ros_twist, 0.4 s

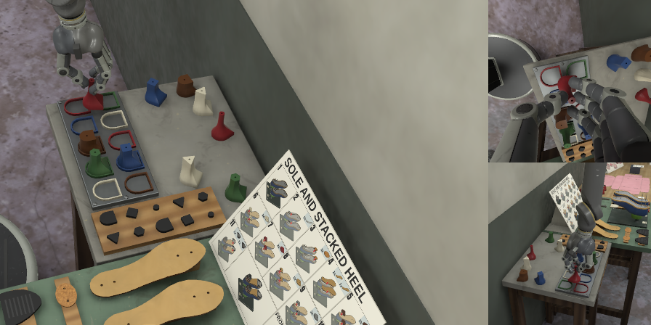R 470 85 119, 17 -2 -99, 98 -7 17, 8, tips 0 -14 174, 30 7 175, 0 17 179, -30 6 175. Base. Camera 401 -1342 1437, 22 64 -74, 97 -20 12

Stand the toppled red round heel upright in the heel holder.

twist: {linear: {x: -0.108, y: 0.021, z: -0.014}, angular: {x: 0.01, y: -0.08, z: 0.51}}
gripper: {position: 0.000}
thumb: {thumb_x: 0.000, thumb_y: -0.006, thumb_z: 0.004}
index: {index_x: 0.000, index_y: 0.006, index_z: 0.002}
middle: {middle_x: 0.000, middle_y: 0.004, middle_z: 0.004}
ring: {ring_x: 0.000, ring_y: 0.003, ring_z: 0.001}
cmd_vel: {linear: {x: 0.000, y: 0.000}, angular: {z: 0.000}}
